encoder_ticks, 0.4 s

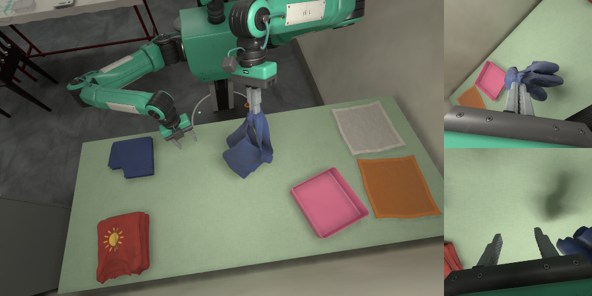R joints 105 53 -86 115 -81 85 -132, 546 -200 231, 21 19 -96, -27 95 13, 59. L joints 134 19 -94 81 103 -94 10, 608 43 487, 49 2 -87, -69 -60 -40, 2. Torso joints 481. Base. Camera 916 -61 947, -41 0 -91, 14 99 -6
3244,2645,1070,3351,1126,3019,550,59,3577,2259,974,2973,3221,984,2156,2,481,0,0,2048

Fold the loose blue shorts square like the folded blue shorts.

3219,2683,1084,3340,1151,2999,447,59,3575,2248,958,2979,3236,1000,2318,2,480,0,0,2048
